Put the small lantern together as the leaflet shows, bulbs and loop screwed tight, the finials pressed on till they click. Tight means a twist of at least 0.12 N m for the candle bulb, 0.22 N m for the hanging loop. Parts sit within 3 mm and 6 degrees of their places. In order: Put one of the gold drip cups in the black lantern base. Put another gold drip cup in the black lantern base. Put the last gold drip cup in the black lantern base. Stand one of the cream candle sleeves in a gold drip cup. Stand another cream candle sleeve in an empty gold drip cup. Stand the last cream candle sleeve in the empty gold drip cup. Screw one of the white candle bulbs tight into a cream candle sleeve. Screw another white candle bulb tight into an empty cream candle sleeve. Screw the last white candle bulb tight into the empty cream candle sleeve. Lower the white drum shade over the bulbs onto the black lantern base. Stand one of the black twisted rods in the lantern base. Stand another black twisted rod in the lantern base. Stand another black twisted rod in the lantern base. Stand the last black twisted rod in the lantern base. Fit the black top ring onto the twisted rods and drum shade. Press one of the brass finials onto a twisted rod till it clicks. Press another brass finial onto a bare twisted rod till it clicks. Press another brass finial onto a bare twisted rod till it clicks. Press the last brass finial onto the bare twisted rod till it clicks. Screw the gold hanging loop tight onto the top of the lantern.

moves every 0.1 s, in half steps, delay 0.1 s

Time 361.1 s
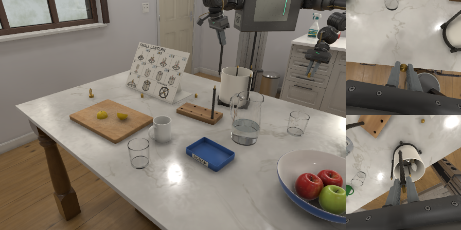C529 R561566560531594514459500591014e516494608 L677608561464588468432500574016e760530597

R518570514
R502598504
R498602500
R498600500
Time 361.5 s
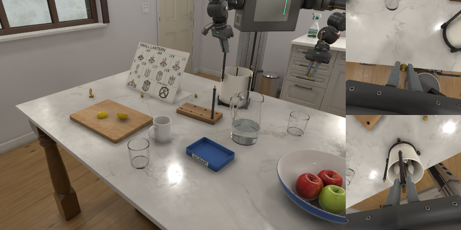C529 R565579563530594517452499588014e516499606 L677608561464588468432500574016e760530597

R502596502498500500500
R502582502
R502564502
R500534500
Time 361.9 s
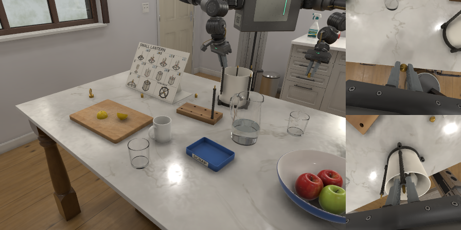C529 R565597563530594516452500588014e516510604 L677608561464588468432500574016e760530597

hold
R498500500
hold
hold
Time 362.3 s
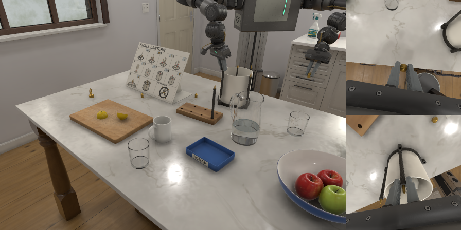C529 R564601563530594516452500588014e516512603 L677608561464588468432500574016e760530597

R500500500
R498504500
R496510500
R496512500
